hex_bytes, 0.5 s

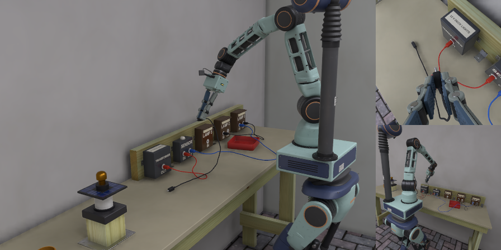R 49 432 1800, -43 87 -25, -51 0 86, 13. Base. Camera 704, -1 26 97, 100 3 0

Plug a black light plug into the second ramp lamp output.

67B8FB7507967F88C7FFF800800800
